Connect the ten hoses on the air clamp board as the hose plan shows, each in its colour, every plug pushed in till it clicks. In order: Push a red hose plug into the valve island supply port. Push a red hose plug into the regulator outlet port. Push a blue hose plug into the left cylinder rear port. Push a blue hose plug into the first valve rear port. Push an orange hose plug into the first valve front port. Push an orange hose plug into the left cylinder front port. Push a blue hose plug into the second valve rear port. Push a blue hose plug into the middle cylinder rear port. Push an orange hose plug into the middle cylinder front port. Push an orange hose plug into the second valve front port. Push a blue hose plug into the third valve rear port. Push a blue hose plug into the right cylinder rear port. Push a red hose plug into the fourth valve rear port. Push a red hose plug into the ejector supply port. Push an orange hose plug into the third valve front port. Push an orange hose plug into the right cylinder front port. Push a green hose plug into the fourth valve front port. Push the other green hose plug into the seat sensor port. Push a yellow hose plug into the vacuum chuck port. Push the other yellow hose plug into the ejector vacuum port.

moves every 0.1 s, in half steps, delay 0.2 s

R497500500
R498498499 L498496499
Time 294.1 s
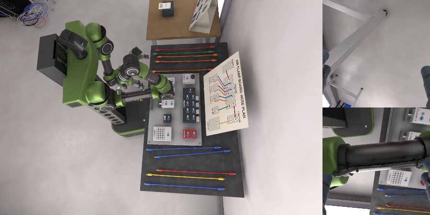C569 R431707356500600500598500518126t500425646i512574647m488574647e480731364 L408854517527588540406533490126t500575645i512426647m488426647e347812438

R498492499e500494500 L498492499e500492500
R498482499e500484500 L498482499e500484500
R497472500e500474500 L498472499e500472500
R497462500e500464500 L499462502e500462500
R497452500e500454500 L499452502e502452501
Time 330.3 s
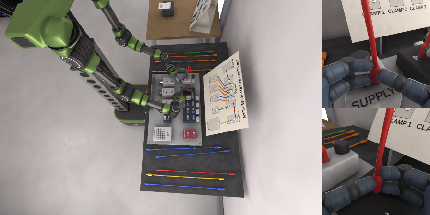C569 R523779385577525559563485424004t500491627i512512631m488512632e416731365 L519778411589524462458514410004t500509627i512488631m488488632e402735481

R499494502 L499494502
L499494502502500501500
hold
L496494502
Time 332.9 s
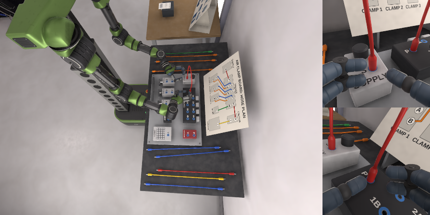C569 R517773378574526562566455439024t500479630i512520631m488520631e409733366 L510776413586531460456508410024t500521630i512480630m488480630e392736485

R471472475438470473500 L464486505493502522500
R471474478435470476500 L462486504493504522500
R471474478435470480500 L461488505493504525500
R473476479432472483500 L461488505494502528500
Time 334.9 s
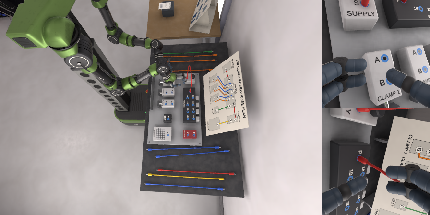C569 R508758389576565499563427525024t500479630i512520631m488520631e397735378 L485774418548577457466472410024t500521630i512480630m488480630e384736489

B500499500
B500495500
B500489500
B501483500
B501477500
B501471500
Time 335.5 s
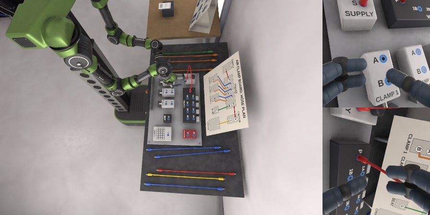C569 R508758386576565499563427526024t500479630i512520631m488520631e397735374 L485774415548577457466471411024t500521630i512480630m488480630e384736485

B500465499
B500460499
B501455500
B501451500
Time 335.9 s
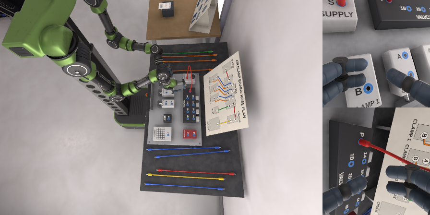C569 R508758374576565499563427525024t500479630i512520631m488520631e396735360 L485774403548577457466471411024t500521630i512480630m488480630e384736471

B501446500
B501442499
B502438500
B501435499
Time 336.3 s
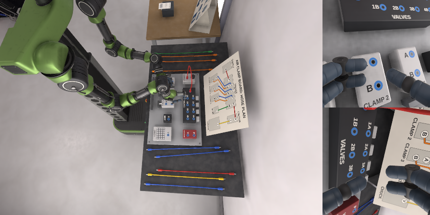C569 R508758350576565499563427525024t500479630i512520631m488520631e396735338 L484774379548577457466471411024t500521630i512480630m488480630e383736450

B501432500
B501429499
B502427499
L498500499 B502426499
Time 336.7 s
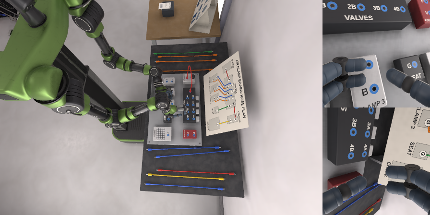C569 R507758326576565499563427525024t500479630i512520631m488520631e395735311 L484774355548577457466471411024t500521630i512480630m488480630e382736422

B502425500
B501424500
B501423499
B501424499
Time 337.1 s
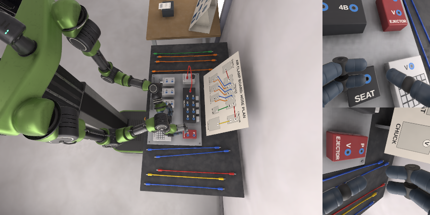C569 R506758291576565499563427525024t500479630i512520631m488520631e395735280 L483775320548577457465472411024t500521630i512480630m488480630e382736391

B502425499
B502426500
B501427500
B501430500
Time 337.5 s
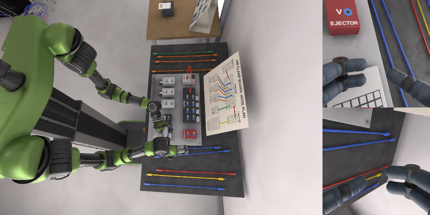C569 R505758259576565499563427525024t500479630i512520631m488520631e394735249 L482775288548577457465472411024t500521630i512480630m488480630e381736360

B501433499
B502436499
B501439500
B501443500
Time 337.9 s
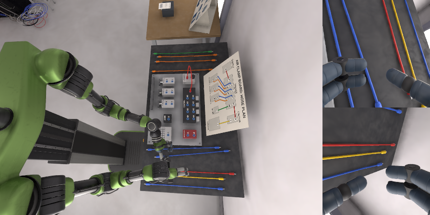C569 R504758234576565498563427525024t500479630i512520631m488520631e393735221 L481775263547577457465472411024t500521630i512480630m488480630e381736332

B501447500
B501452499
B501457499
B501462499
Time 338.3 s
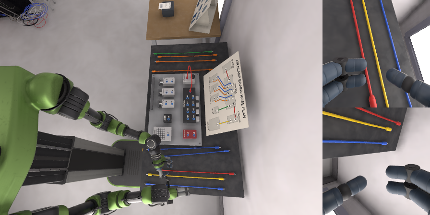C569 R504758211576565499563427525024t500479630i512520631m488520631e392735199 L481775240547577457465472411024t500521630i512480630m488480630e380736310

B501467500
B500472500
B500478500
B500485500
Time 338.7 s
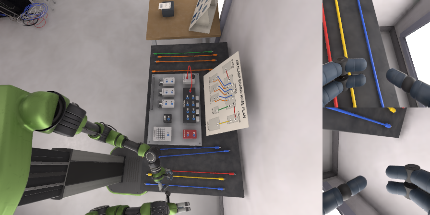C569 R503758196576565498564427525024t500479630i512520631m488520631e392735184 L480775225547577457465472411024t500521630i512480630m488480630e380736296

B500491500
hold
hold
hold
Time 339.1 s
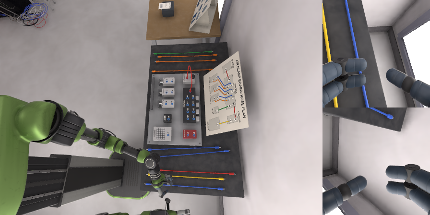C569 R503758190576565498563427525024t500479630i512520631m488520631e391735180 L480775219547577457465472411024t500521630i512480630m488480630e379736291

hold
hold
R501498498500498500500 L497498498502500501500
R514498498496490502500 L493500500505500506500
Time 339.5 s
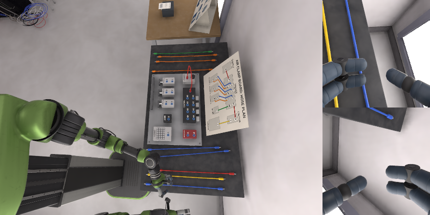C569 R503758191576565498564427525024t500479630i512520631m488520631e391735180 L480775220547577457465472411024t500521630i512480630m488480630e379736291

R533498500494478505500 L486500502510500513500
R554502501487466507500 L475504503515500524500
R569506505482456511500 L465510503519500532500
R577510511475448513500 L455514503522500540500
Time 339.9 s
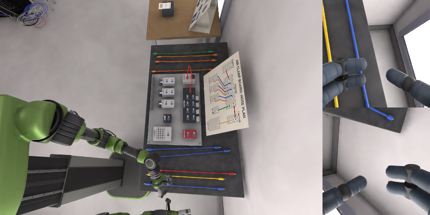C569 R507758191574567503562429533024t500479630i512520631m488520631e396735181 L478775220543581460466473410024t500521630i512480630m488480630e380736291

R579516515469442514500 L448518503526498545500
R574520521466440515500 L440518502528498546500
R569524525465440516500 L436520504528496546500
R561528529464442518500 L435518506528496546500
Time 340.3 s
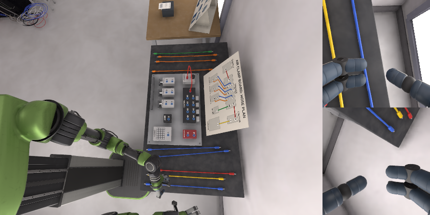C569 R520761193567573514553440560024t500479630i512520631m488520631e409732183 L470778220523593472473478406024t500521630i512480630m488480630e384736290

R556530532461442518500 L434518507528496546500
R549530535461442518500 L433516509529496545500
R542532537459444517500 L433516509530496543500
R535532540459444517500 L434516510531496541500
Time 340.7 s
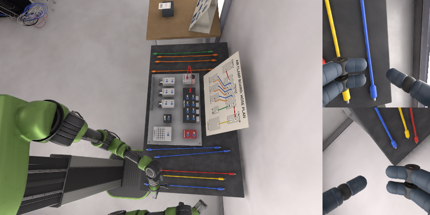C569 R528765197555582517537457582024t500479630i512520631m488520631e422727186 L461781221502599484478485403024t500521630i512480630m488480630e388736288

R530534540459446517500 L437516510530494540500
R524534538462452516500 L444516510526496535500
R517534533466460515500 L450518510523496530500
R512534527474470511500 L464520508519498522500
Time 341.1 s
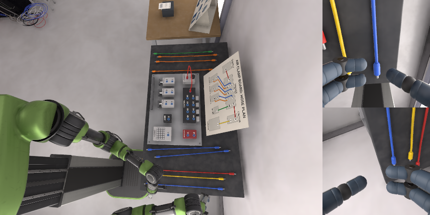C569 R534772204540591512509482598024t500479630i512520631m488520631e430721191 L449784224478597502484498401024t500521630i512480630m488480630e391736286

R505532519482478507500 L474522505513498515500
R500522513 L485516503
L490510503
R499502502500498500500
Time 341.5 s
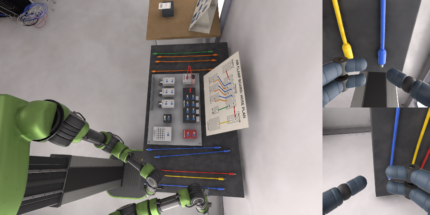C569 R536777207534594507496494600024t500479630i512520631m488520631e434718195 L444787225468594510484505401024t500521630i512480630m488480630e393736284

hold
hold
hold
R497498500 L500504497
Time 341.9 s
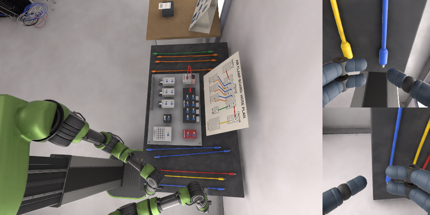C569 R536778208534594507495495600024t500479630i512520631m488520631e434718195 L444788225467594510485505401024t500521630i512480630m488480630e393736285

L499510494
L499520492
L498526489
L500530490
L499530492
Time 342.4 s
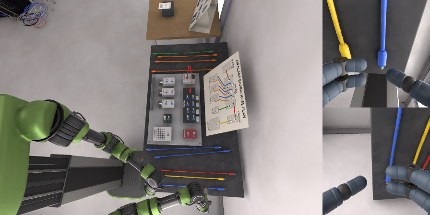C569 R536778208534594507495494600024t500479630i512520631m488520631e434718195 L444790224467594510485506401024t500521630i512480630m488480630e393736284

L499528494
L497524498
L498518499
L498512499
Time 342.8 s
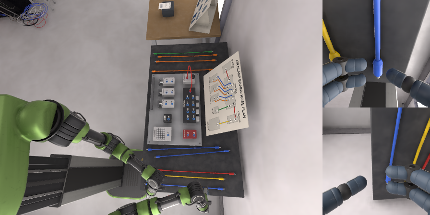C569 R536778208534594507495494600024t500479630i512520631m488520631e434718195 L444795223467594510485506401024t500521630i512480630m488480630e394736284

hold
L498502499
hold
Lt500495500i500505500m500505500
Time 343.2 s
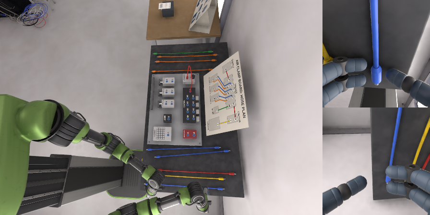C569 R536778208534594507495494600024t500479630i512520631m488520631e434718195 L444797223467594510485505401024t500521629i512480630m488480630e394736283

hold
Lt500495500m500505500
Lt500495500i500504501m500505500
Lt500495500i500504501m500505500
Lt500495500i500504501m500505500
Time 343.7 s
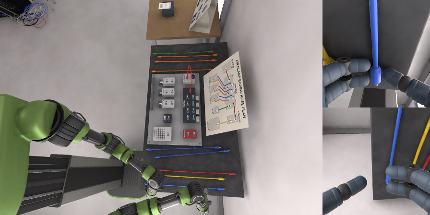C569 R536778208534594507495494600024t500479630i512520631m488520631e434718195 L444797223467594510485505401012t500515629i512485630m488486630e394736283

Lt500495500i500504501m500505500
Lt500501500i500505501m500500499
L497502500t500497498i500502499m500503498
Lt500491494i500506497m500508496
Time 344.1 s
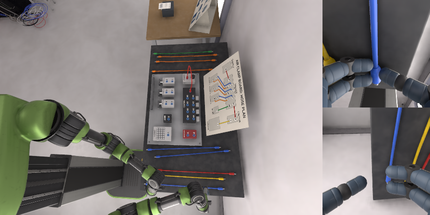C569 R536778208534594507495494600024t500479630i512520631m488520631e434718195 L444796223467594510485505401007t500512630i512488631m488488632e394736283

Lt500486491i500509495m500511494
Lt500486491m500512494
Li500510495m500512493
hold
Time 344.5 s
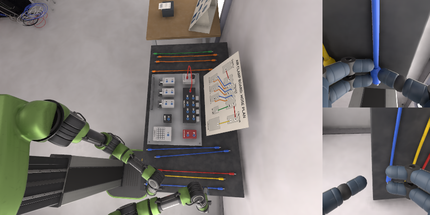C569 R536778208534594507495494600024t500479630i512520631m488520631e434718195 L444797223467594510485505401004t500510628i512489630m488488632e394736284

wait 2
L487488500
L473476502
L439472504499502502500t500490494i500509495m500511493
R496500502 L408478505499504502500t500492496i500507496m500509495
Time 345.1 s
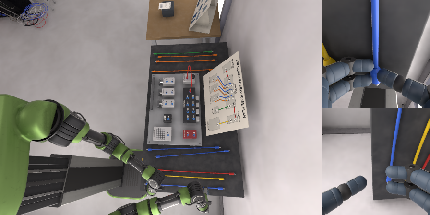C569 R536778208534594507495494600024t500479630i512520631m488520631e434718195 L443795223467594510485505401004t500509627i512488631m488488632e393736284

R484508518 L385486505500506500500
R469520534 L380490506500506500500
R458534548 L387492507500506500500
R454544553 L402492506t500491495i500508496m500510494
